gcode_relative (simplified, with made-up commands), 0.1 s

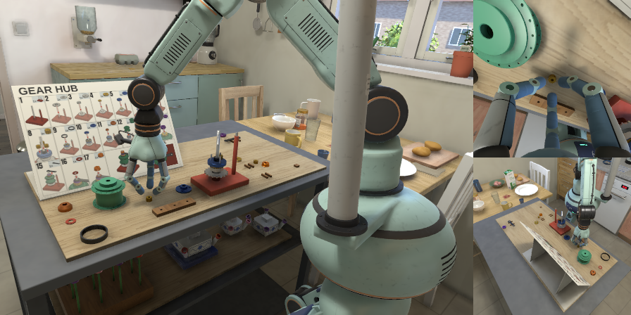R 365 322 52, 0 1 -100, -14 -99 -1, 25, tips 0 -20 146, 17 10 147, -18 10 146. Base. Camera -295 715 466, 62 -68 -39, -71 -70 8

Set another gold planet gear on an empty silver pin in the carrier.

G91 G1 X0.0 Y-0.5 Z-5.8 A0.0 B0.0 C1.0 S24.3
